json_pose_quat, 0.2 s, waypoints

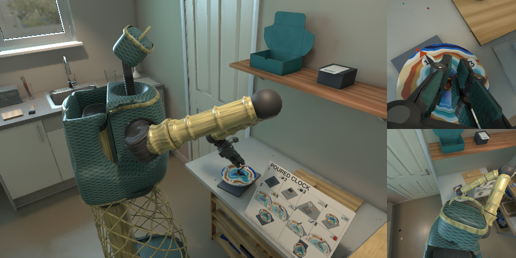R 578 -78 141, 60 -17 -78, -29 -96 -2, 12. Base. Camera 45 -1224 1060, 20 85 -49, 97 -25 -4
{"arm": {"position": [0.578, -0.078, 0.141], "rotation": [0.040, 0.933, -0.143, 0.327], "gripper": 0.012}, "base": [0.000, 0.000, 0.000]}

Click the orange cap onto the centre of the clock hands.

{"arm": {"position": [0.570, -0.075, 0.138], "rotation": [0.034, 0.937, -0.127, 0.323], "gripper": 0.008}}
